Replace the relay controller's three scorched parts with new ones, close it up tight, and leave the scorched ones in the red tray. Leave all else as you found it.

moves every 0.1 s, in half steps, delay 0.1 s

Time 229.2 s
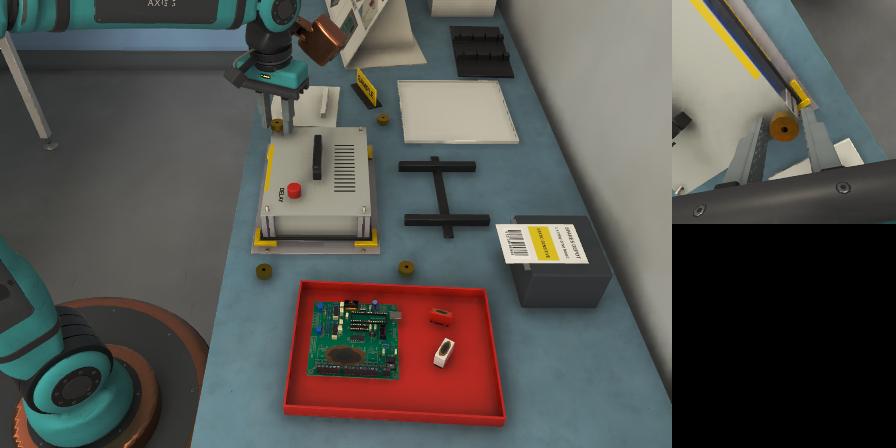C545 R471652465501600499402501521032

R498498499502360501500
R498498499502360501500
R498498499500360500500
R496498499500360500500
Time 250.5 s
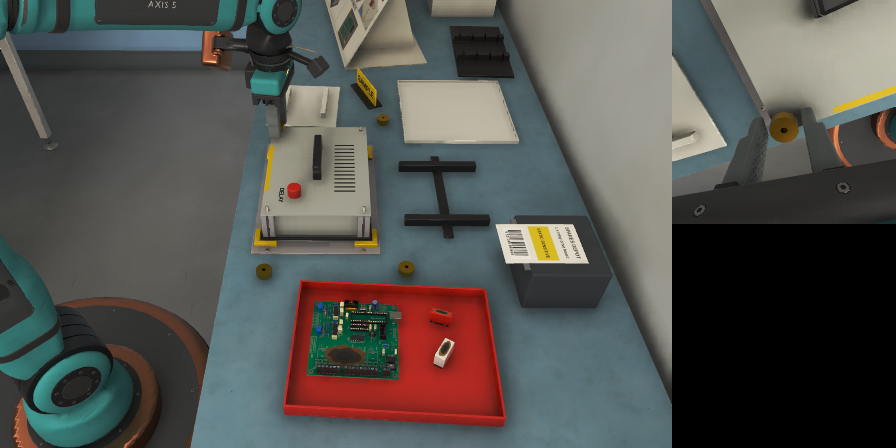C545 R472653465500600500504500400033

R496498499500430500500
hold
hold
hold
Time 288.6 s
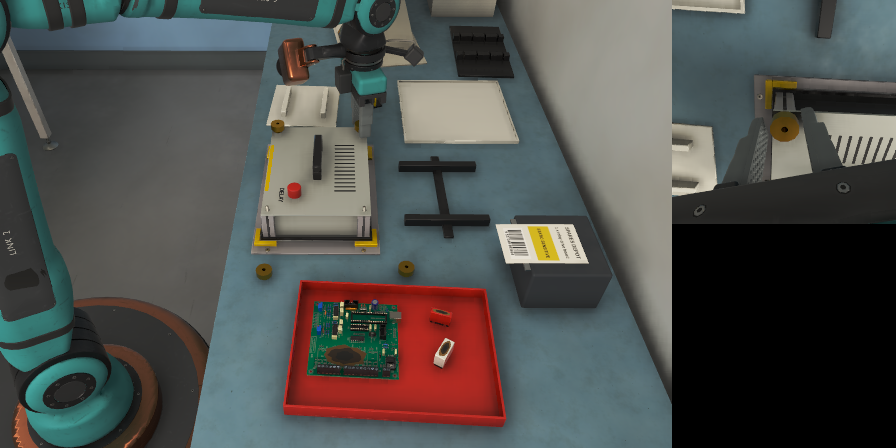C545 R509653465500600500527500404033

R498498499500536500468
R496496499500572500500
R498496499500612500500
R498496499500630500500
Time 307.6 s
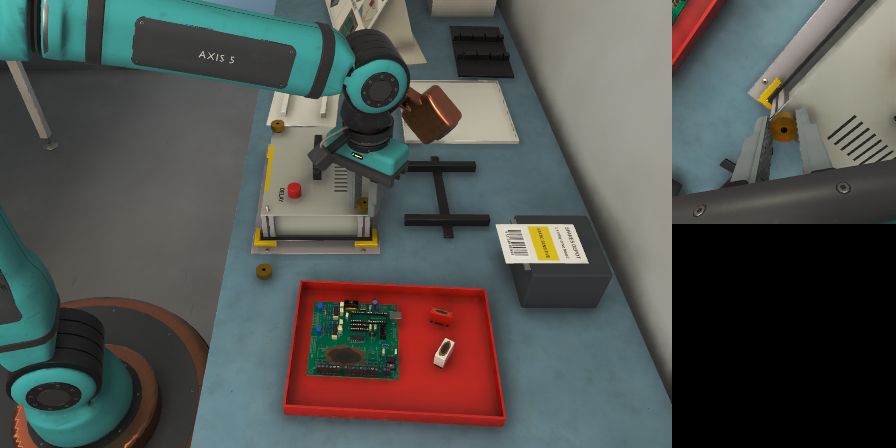C545 R509653412500600500432500573023

R498498499500640500500
R498498499500642500500
R498498499500642500500
R498498499500642500500
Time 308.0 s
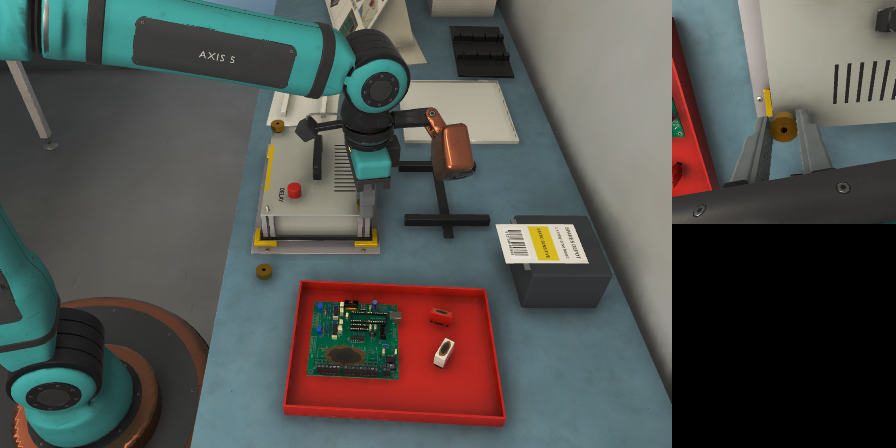C545 R509653412500600500506500600023

R498498499500640500500
R498498499500640500500
R498498499500640500500
R498498499500642500500
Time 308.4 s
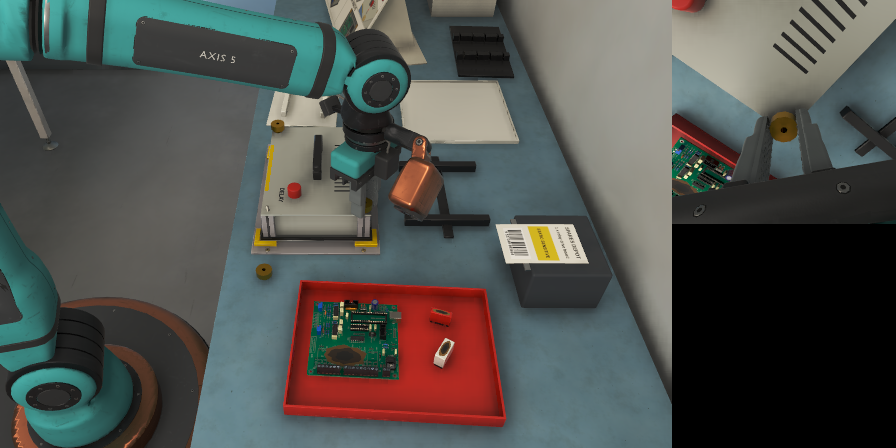C545 R509653412500600500570500572023

R498498499500642500500
R498498499500642500500
R498498499500642500500
R498498499500640500500
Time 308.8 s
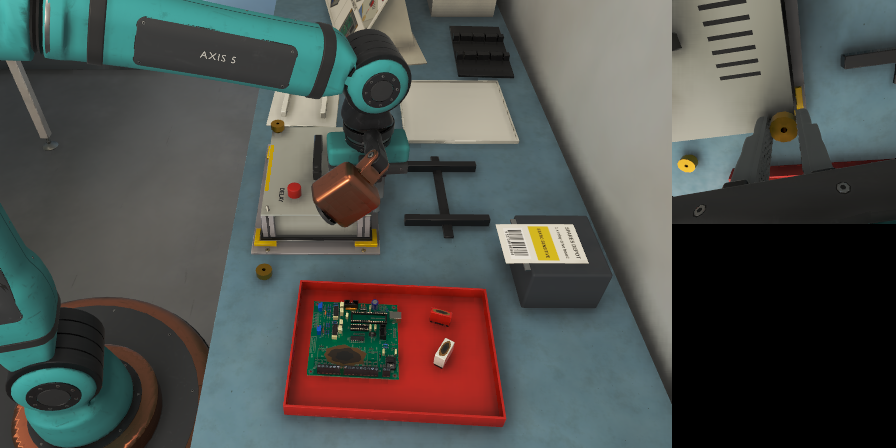C545 R509653412500600500599500488023

R498498499500640500500
R498498499500640500500
R498498499500614500500
R498498499500570500500
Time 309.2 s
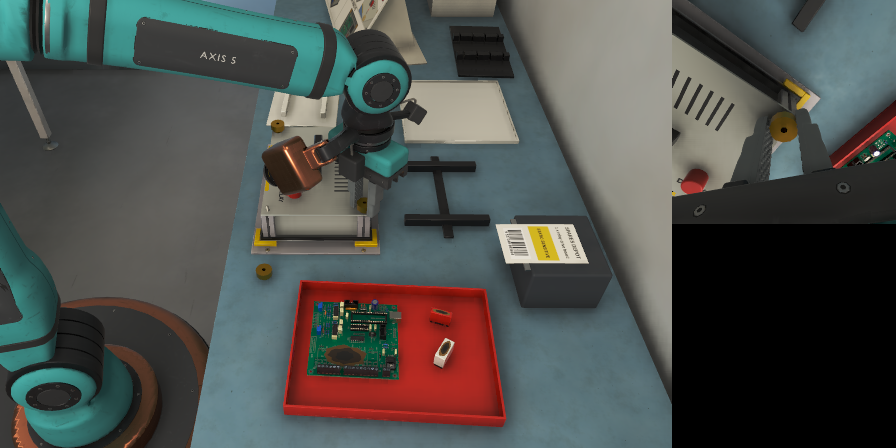C545 R509653412500600500562500421023

hold
hold
hold
R498498499500494500510
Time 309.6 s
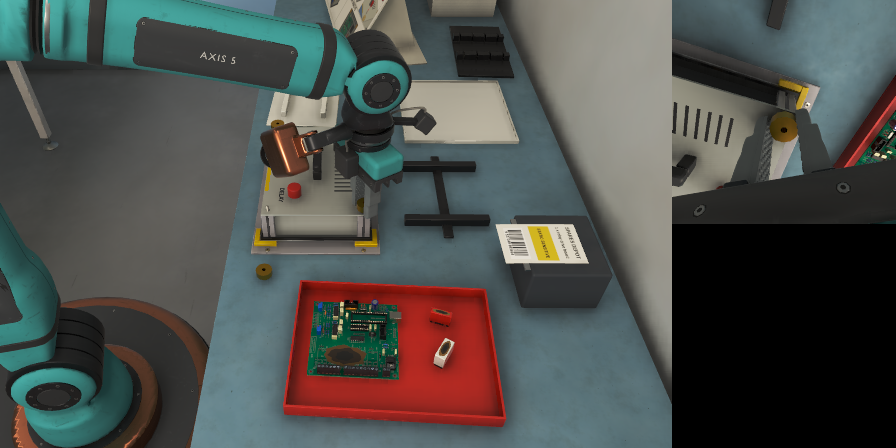C545 R509653412500600500552500414023

R498498499500464500509
R498498499500428500500
R498498499501394498500
R498498499501374498500
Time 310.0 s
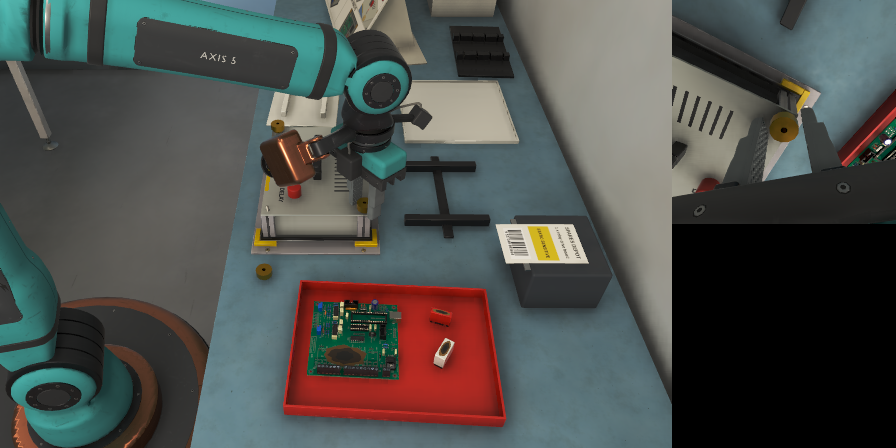C545 R509653412499600500576501435032

R498498499501364498500
R498498499498360499500
R498498499498358499500
R498498499498358499500
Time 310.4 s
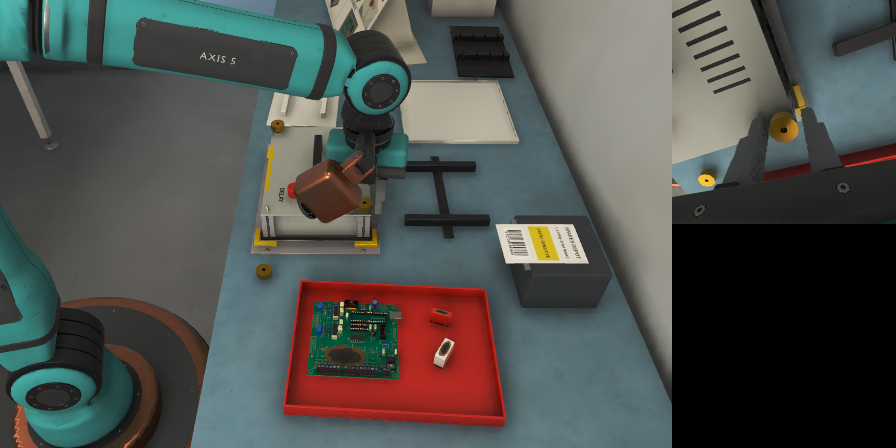C545 R509653412500600500600500498032

R498498499500358500500
R498498499500358500500
R498498499501360498500
R498496499501360498500
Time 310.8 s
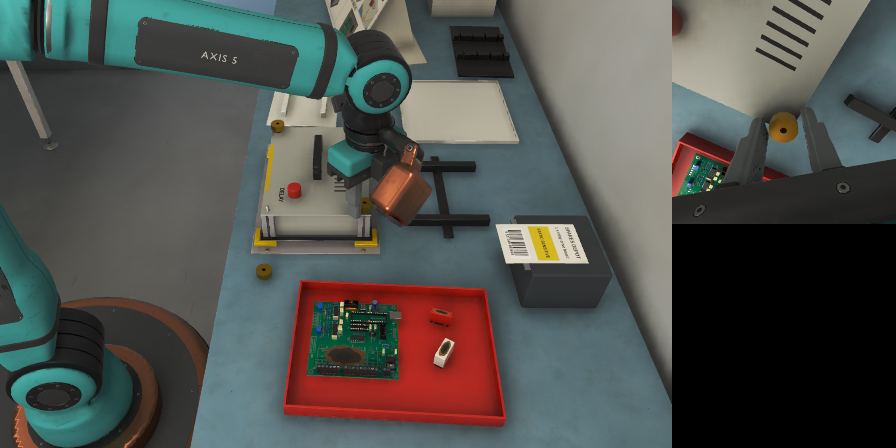C545 R509653412499600499562501578032

R498496499503360499500
R499496497500358500500
R499498497500358500500
R498498499500358500500
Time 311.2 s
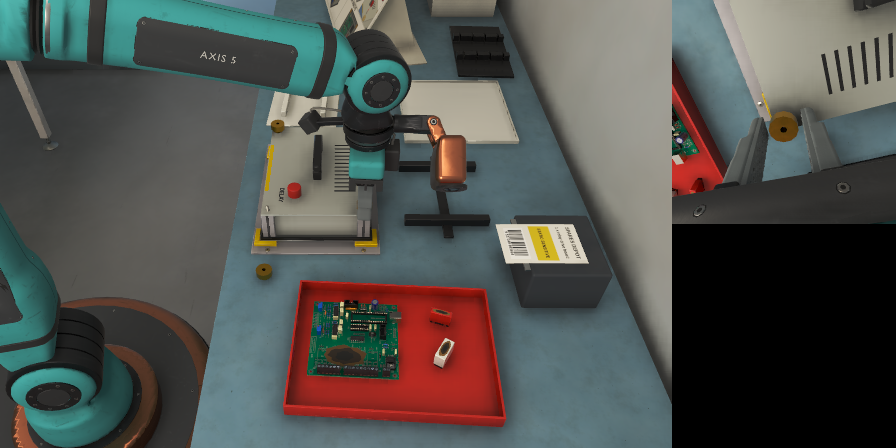C545 R509653412500600499486501599032

R498498499502360501500
R498498499502360501500
R498498499502360501500
R498498499501360498500
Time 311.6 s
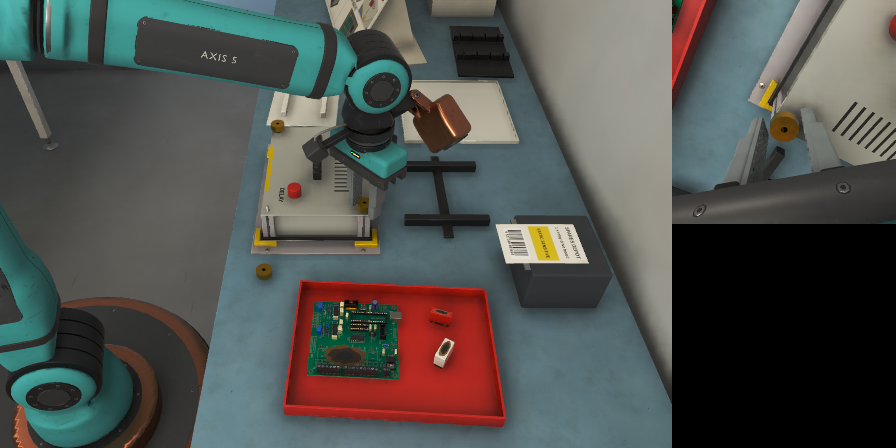C545 R509653412500600500419500558032

R498498499501358498500
R498498499500358500500
R498498499500358500500
R498498499499360502500
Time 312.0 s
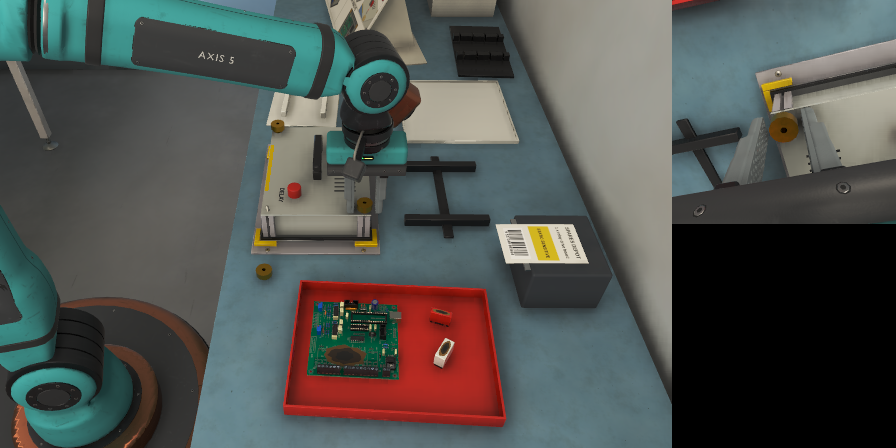C545 R509653412500600499402500481032

R498498499502360501500
R498496499502360501500
R500498500500360500500
R498498499500360500500
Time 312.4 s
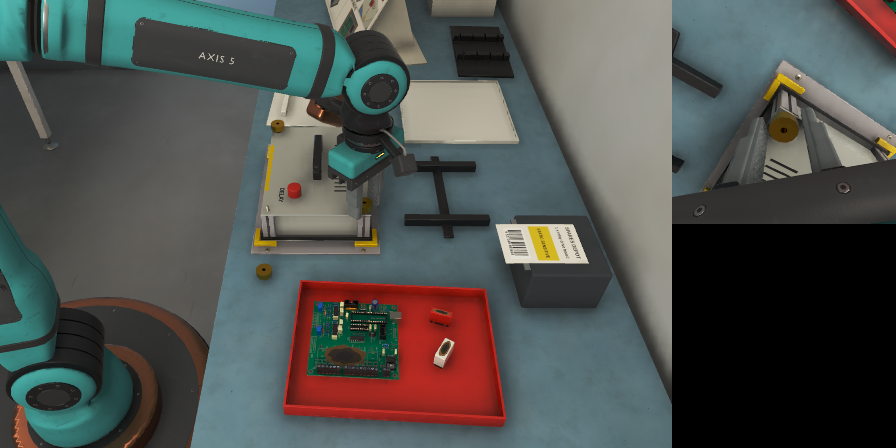C545 R509653412500600501446501416032

R498498499500386500500
R498498499499430502500
hold
hold
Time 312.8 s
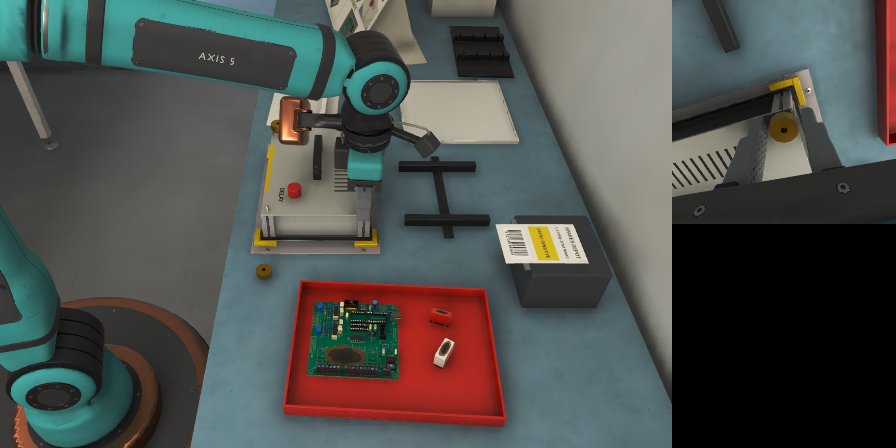C545 R509653412500600500494500400032

hold
R498496499500506500468
R498496499500536500500
R499498497500572500500
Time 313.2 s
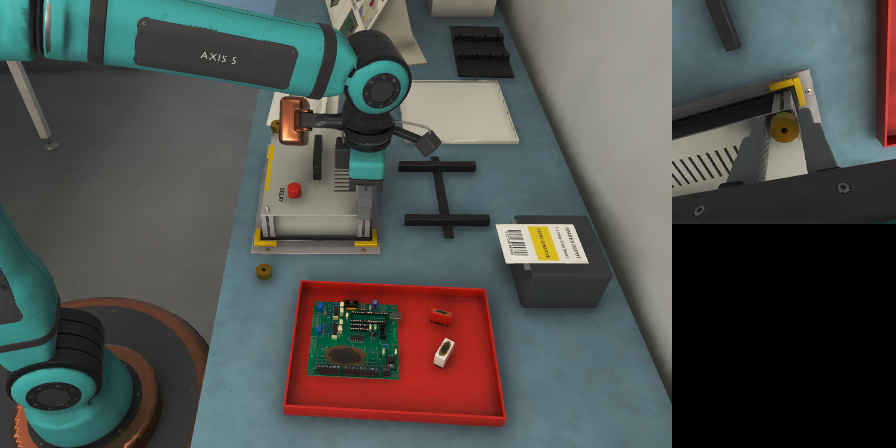C545 R509653412500600500490500401023

R498498499500608500500
R498498499500628500500
R498498499500638500500
R498498499500640500500
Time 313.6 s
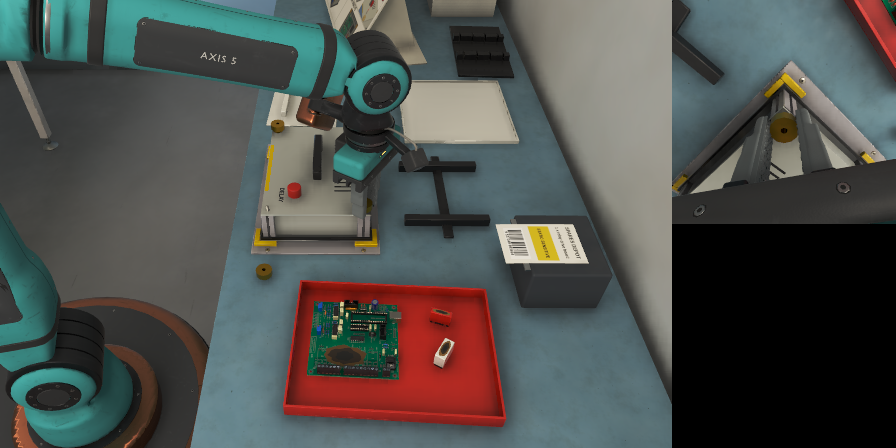C545 R509653412500600500438500422023

R498498499500640500500
R498498499500640500500
R498498499500642500500
R498498499500642500500
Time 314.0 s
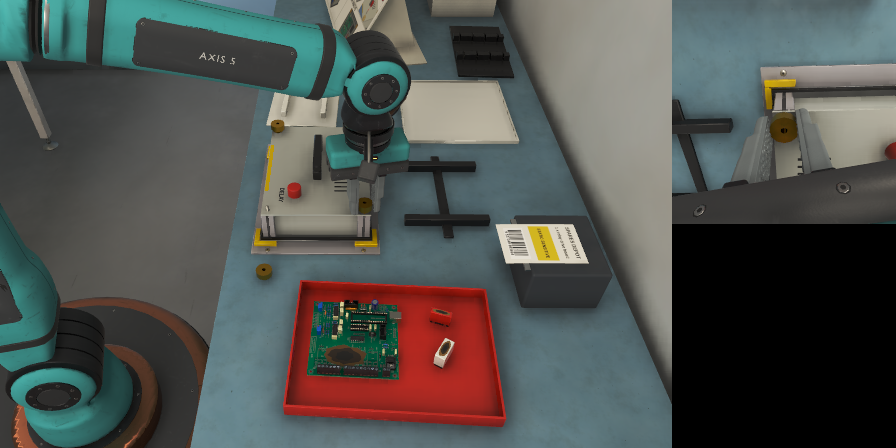C545 R509653412500600500400500501023

R498498499500642500500
R498498499500640500500
R498498499500640500500
R498498499500640500500
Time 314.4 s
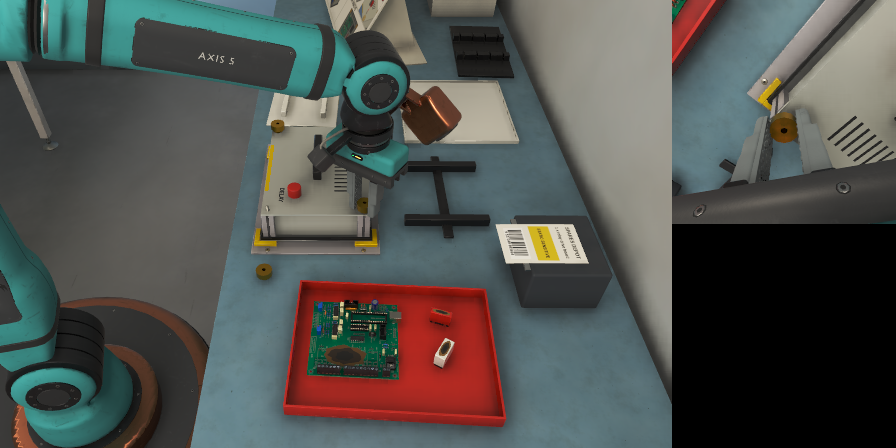C545 R509653412500600500425500566023

R498498499499642502500
R498498499499642502500
R498498499500642500500
R499498497500640500500
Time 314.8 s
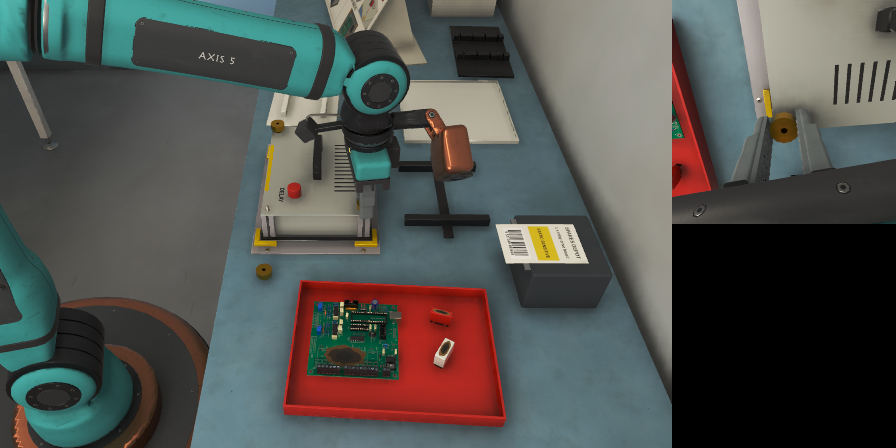C545 R508653412500600500506500600023

R499498497500640500500
R499498497500640500500
R499498497500642500500
R499498497500642500500
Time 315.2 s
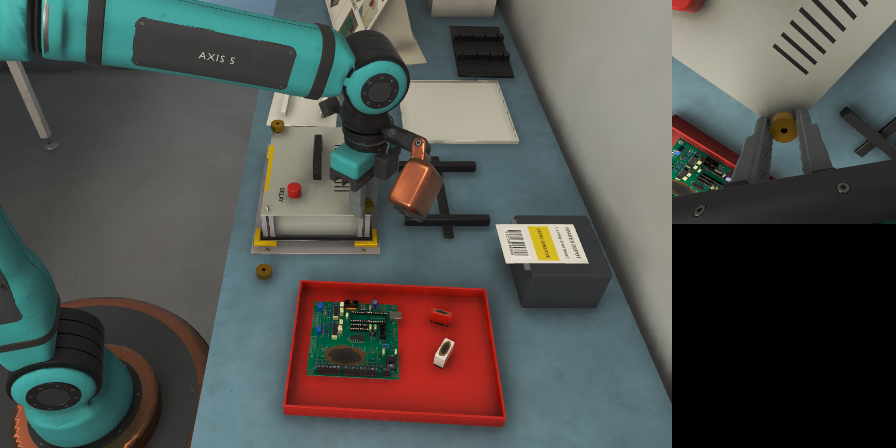C545 R508653412500600500577500564023

R499498497500642500500
R499498497500640500500
R499498497500640500500
R499498497500640500500
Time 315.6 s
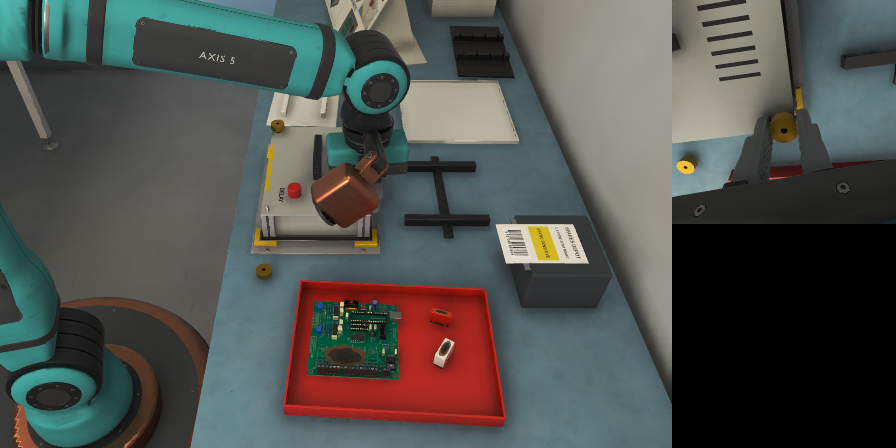C545 R509653412500600500599500489023

R499498497500642500500
R499498497500642500500
R499498497500614500500
R499498497500570500500
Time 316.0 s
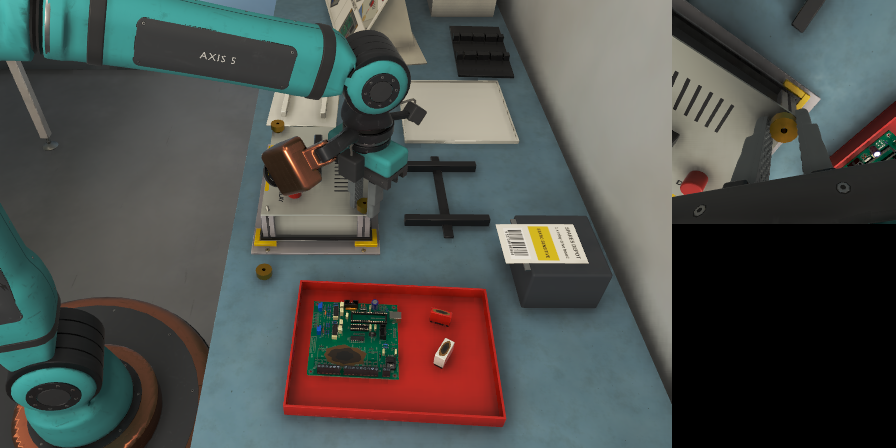C545 R509653412500600500568500427023

hold
hold
hold
R499498497500494500510
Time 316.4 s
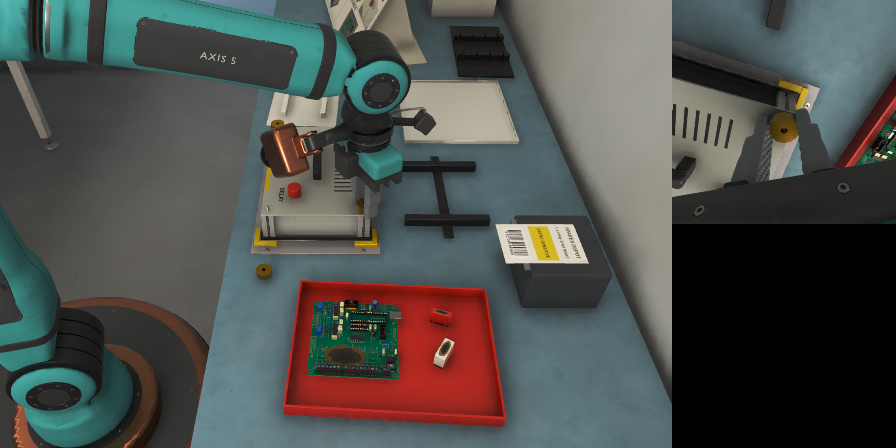C545 R509653412500600500551500414023

R499498497500464500509
R498498499500426500500
R496498499500392500500
R496498499500372500500
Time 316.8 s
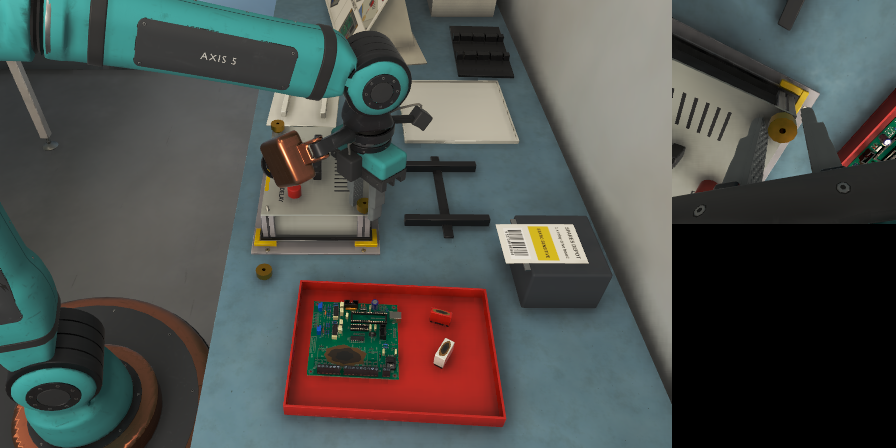C545 R509653412500600500570500428032

R498498499500364500500
R498498499500360500500
R498496499500358500500
R498496499500358500500
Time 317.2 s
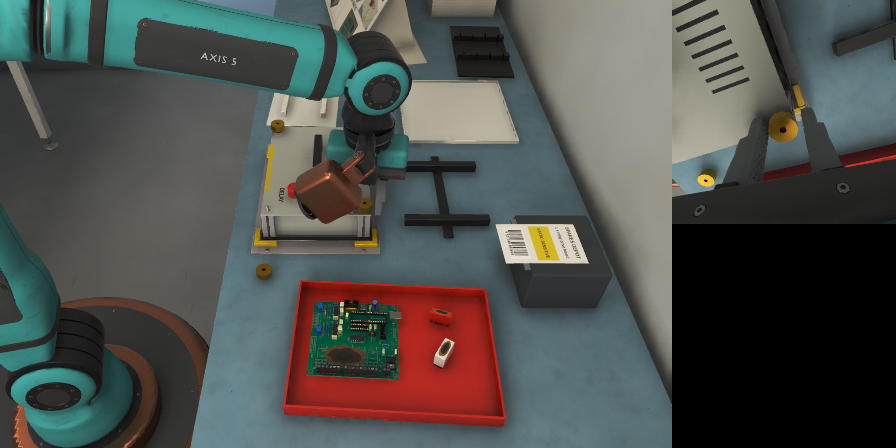C545 R509653412499600500600501498032

R498496499501358498500
R498498499501360498500
R498498499501360498500
R498498499500360500500
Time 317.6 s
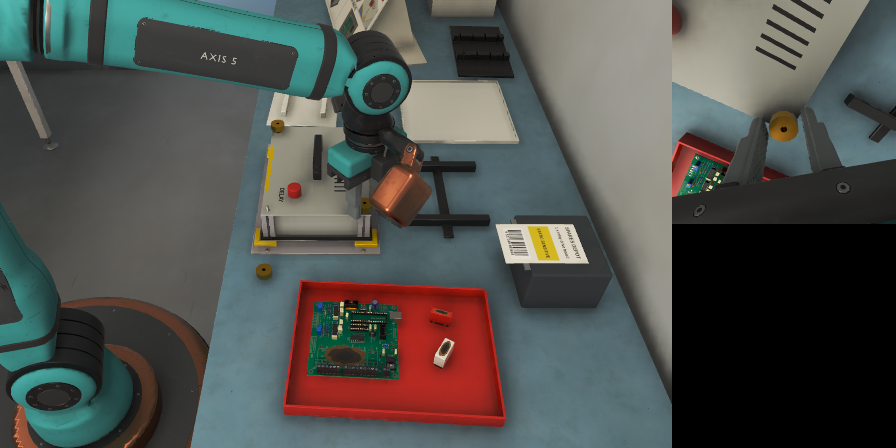C545 R509653412500600500563500578032

R498498499500358500500
R498498499500358500500
R498496499501358498500
R498496499503360499500
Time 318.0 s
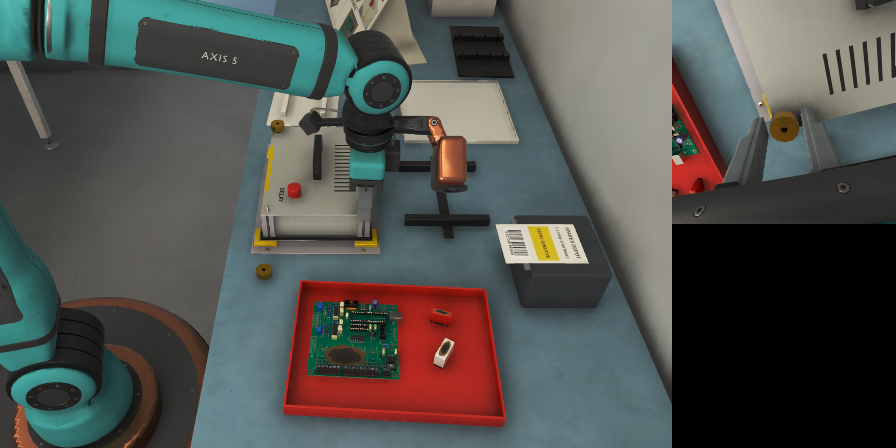C545 R509653412500600499486501599032

R498496499503360499500
R498498499500360500500
R498498499500358500500
R498498499500358500500
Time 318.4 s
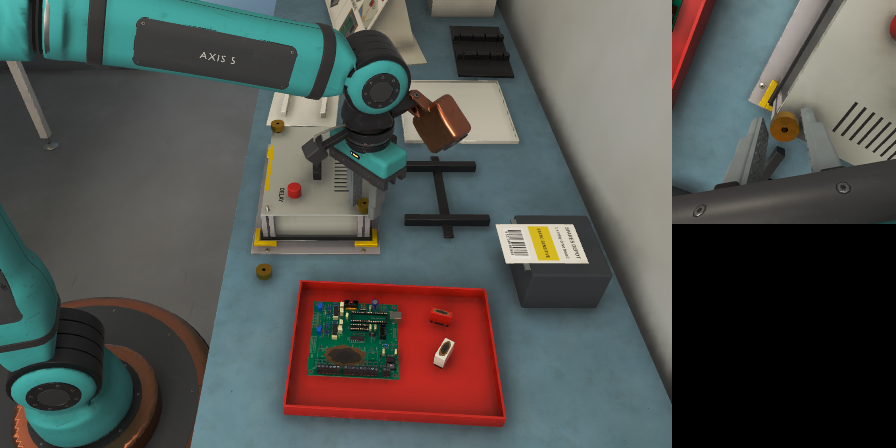C545 R509653412500600499419500558032

R498498499502358501500
R498498499502360501500
R498498499500360500500
R498498499500360500500
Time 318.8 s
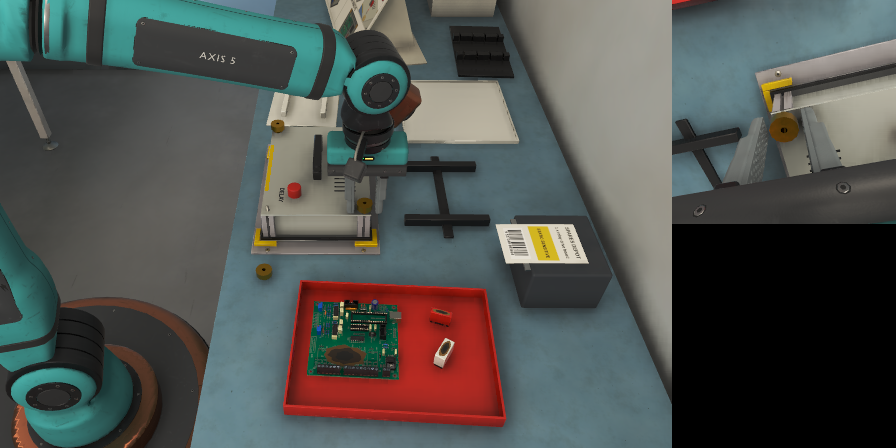C545 R509653412500600500402500481032

R498496499500360500500
R498496499500360500500
R498496499500358500500
R498498499500358500500
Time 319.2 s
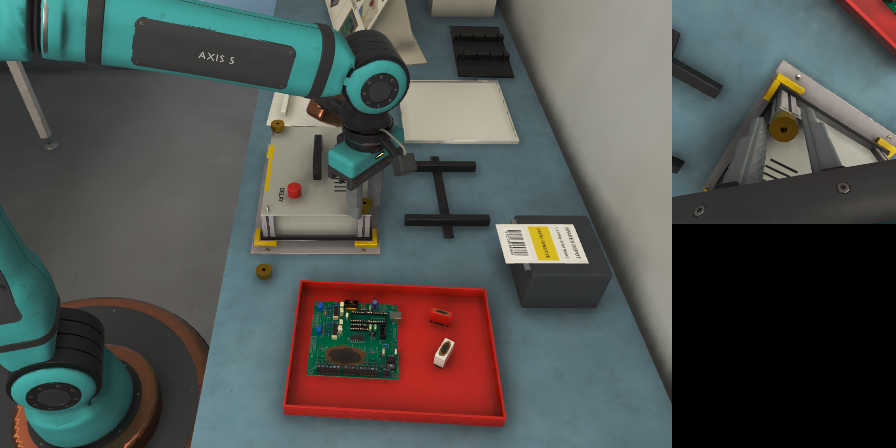C545 R509653412501600500438500422032

R498498499499386502500
R498498499499432502500
hold
R498498499500494500500
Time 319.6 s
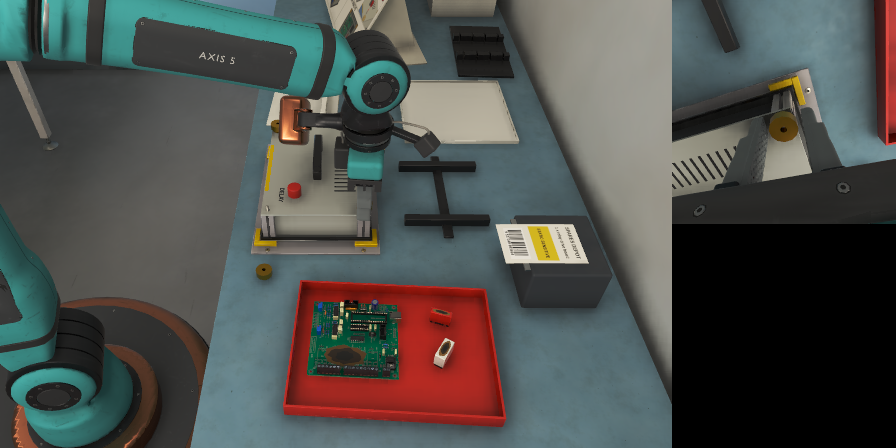C545 R509653412500600500494500400032

hold
hold
R498498499500536500468
R498498499500574500500
R498498499500610500500
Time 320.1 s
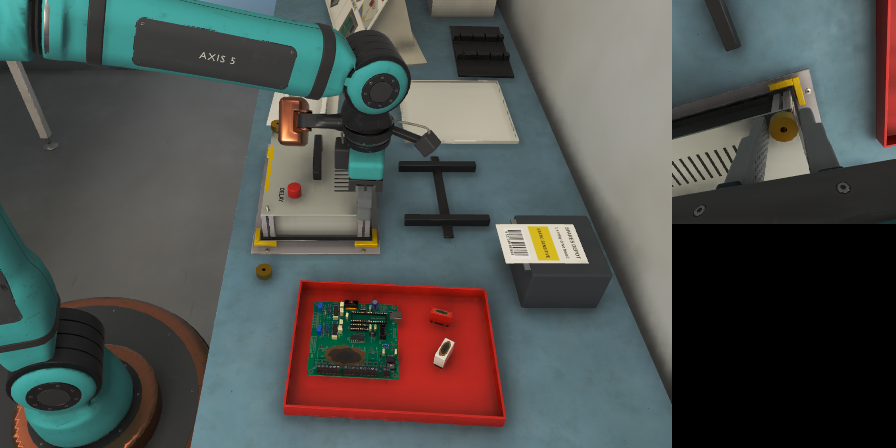C545 R509653412500600500486500401023

R498498499500628500500
R498498499500636500500
R498498499500640500500
R498498499500642500500
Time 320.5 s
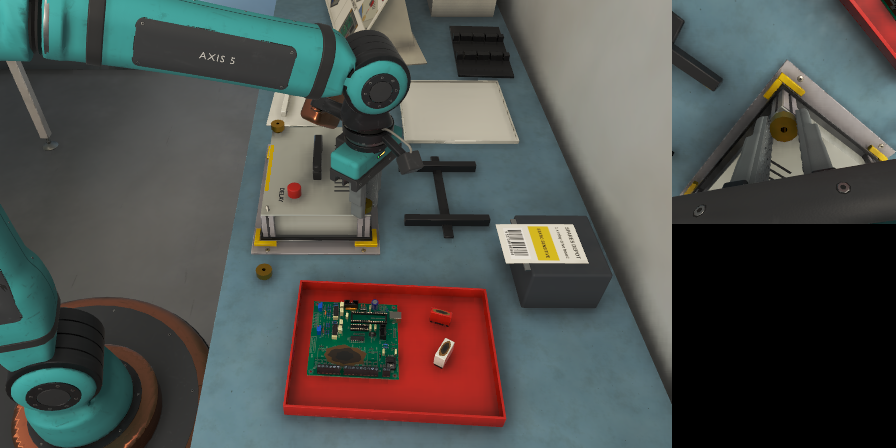C545 R509653412500600500424500435023

R498498499500642500500
R498498499500642500500
R498498499500640500500
R498498499500640500500
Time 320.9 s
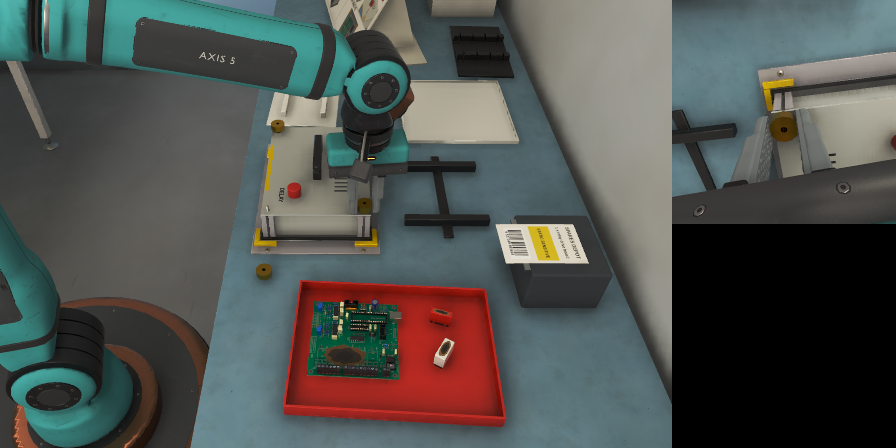C545 R509653412500600500401500511023

R498498499500640500500
R498498499500642500500
R498498499500642500500
R498498499500642500500
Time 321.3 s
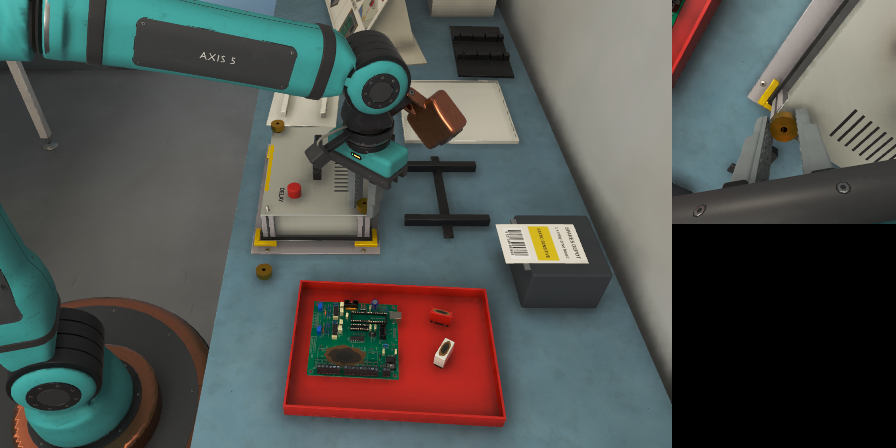C545 R509653412500600500440500580023

R498498499500640500500
R498498499500640500500
R498498499500640500500
R498498499500642500500
